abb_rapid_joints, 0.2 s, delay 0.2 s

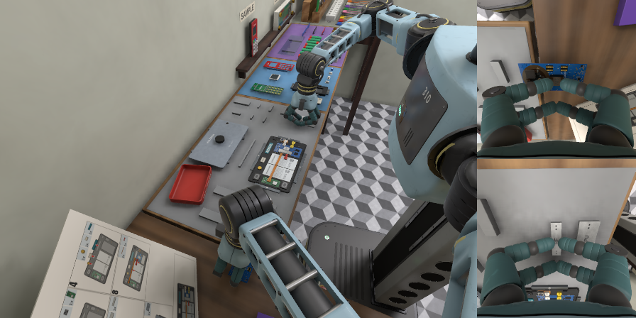R joints 76 75 -94 133 -103 76 65, 345 -237 -4, 1 7 -100, -99 12 0, 3, tips 19 -10 109, 19 10 109, -19 6 107, -19 -6 107. L joints 76 78 -85 123 -103 78 129, 416 303 31, 14 -1 -99, 12 99 1, 8, tips 19 12 109, 19 -12 109, -19 -6 107, -19 6 107. Torso joints 617. Base. Camera 318 499 586, 24 -64 -73, -95 -30 -5
T_ROB_R: MoveAbsJ [76.2,75.1,-94.1,132.6,-102.9,76.0,65.3], vmax, fine, tool0;
T_ROB_R: g_MoveTo 3.1;
T_ROB_R: Set_thumb [18.6,-9.7,108.7];
T_ROB_R: Set_index [18.6,9.7,108.8];
T_ROB_R: Set_middle [-18.6,5.9,107.3];
T_ROB_R: Set_ring [-18.6,-5.9,107.4];
T_ROB_L: MoveAbsJ [75.8,78.5,-85.1,123.3,-102.7,77.9,128.9], vmax, fine, tool0;
T_ROB_L: g_MoveTo 7.6;
T_ROB_L: Set_thumb [18.6,11.9,109.0];
T_ROB_L: Set_index [18.6,-11.9,109.0];
T_ROB_L: Set_middle [-18.6,-6.1,107.4];
T_ROB_L: Set_ring [-18.6,5.9,107.4];
Set_torso [616.9];
Set_base [0.0,0.0,0.0];

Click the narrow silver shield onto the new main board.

T_ROB_R: MoveAbsJ [78.4,69.2,-91.9,131.8,-100.3,79.4,69.9], vmax, fine, tool0;
T_ROB_R: g_MoveTo 0.0;
T_ROB_R: Set_thumb [18.6,-5.7,106.4];
T_ROB_R: Set_index [18.6,3.4,105.2];
T_ROB_R: Set_middle [-18.6,2.7,105.0];
T_ROB_R: Set_ring [-18.6,-2.7,105.0];
T_ROB_L: MoveAbsJ [75.8,78.5,-85.1,123.2,-102.7,77.9,128.8], vmax, fine, tool0;
T_ROB_L: g_MoveTo 0.0;
T_ROB_L: Set_thumb [18.6,7.3,105.8];
T_ROB_L: Set_index [18.6,-5.5,104.6];
T_ROB_L: Set_middle [-18.6,-2.4,104.8];
T_ROB_L: Set_ring [-18.6,2.2,104.8];
Set_base [-0.2,-0.2,0.0];
